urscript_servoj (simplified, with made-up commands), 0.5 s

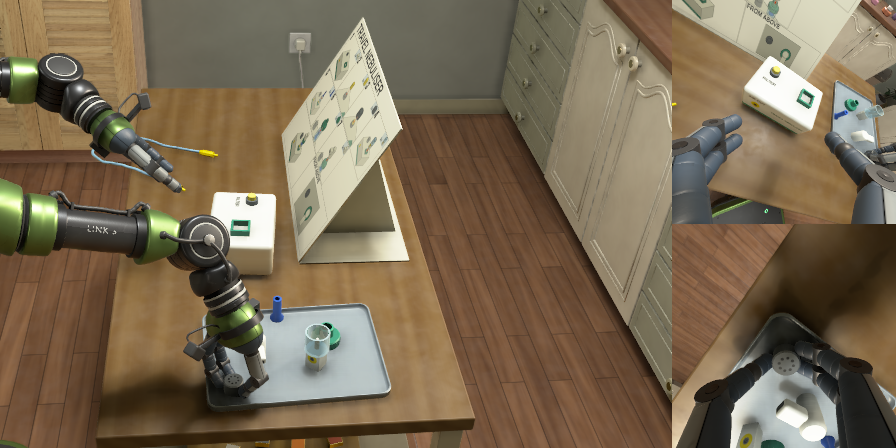R joints 17 -3 73 -41 -55 -102, 415 -382 22, 0 1 -100, -26 97 1, 22, tips 0 -19 146, 12 20 147, -12 19 147. L joints -15 -5 83 75 -57 46, 506 -24 152, 56 -43 -71, -27 -90 33, 90, tips 0 54 146, 12 -53 146, -12 -53 146. Torso joints 832. Base. Camera -55 -1148 980, 52 62 -59, 79 -61 6
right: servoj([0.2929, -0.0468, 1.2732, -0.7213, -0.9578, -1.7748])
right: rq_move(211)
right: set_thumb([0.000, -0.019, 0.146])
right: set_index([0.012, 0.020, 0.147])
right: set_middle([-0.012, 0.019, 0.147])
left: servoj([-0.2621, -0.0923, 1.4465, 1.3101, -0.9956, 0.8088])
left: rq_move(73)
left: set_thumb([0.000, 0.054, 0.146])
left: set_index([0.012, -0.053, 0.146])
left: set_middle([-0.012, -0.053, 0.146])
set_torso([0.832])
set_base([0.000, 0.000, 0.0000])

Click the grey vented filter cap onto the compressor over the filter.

right: servoj([0.2898, -0.0562, 1.3062, -0.7113, -0.9773, -1.7907])
right: rq_move(243)
right: set_thumb([0.000, -0.009, 0.142])
right: set_index([0.012, 0.013, 0.144])
right: set_middle([-0.012, 0.011, 0.144])
left: set_thumb([0.000, 0.054, 0.145])
set_base([0.000, 0.000, 0.0001])
